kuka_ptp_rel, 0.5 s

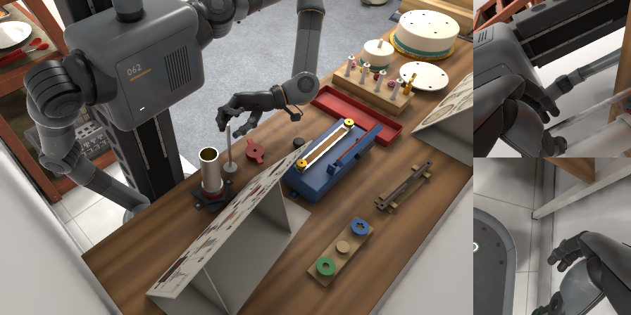R joints -27 15 -45 61 -32 -47 98, 95 -216 371, -47 5 -88, 69 -61 -40, 66, tips 16 5 124, 27 88 125, 6 88 125, -13 40 67. L joints 60 95 -95 132 -16 64 -23, 286 72 967, 11 -95 -27, 99 12 0, 30, tips 16 -24 123, 26 -70 125, 6 -70 124, -13 -40 67. Torso joints 600. Base. Camera 764 -356 1621, -47 44 -77, 70 71 -2

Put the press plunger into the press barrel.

R: GRIP(66.6)
L: PTP_REL {A1 0.06, A2 -0.41, A3 0.23, A4 0.02, A5 0.12, A6 -0.38, A7 -0.15}
L: GRIP(21.6)
L: SET_thumb({thumb_x 0.9, thumb_y -6.0, thumb_z -1.0})
L: SET_index({index_x -0.1, index_y 3.0, index_z -1.0})
L: SET_middle({middle_x 0.0, middle_y 1.2, middle_z -1.0})
L: SET_ring({ring_x 0.1, ring_y 0.0, ring_z -1.1})
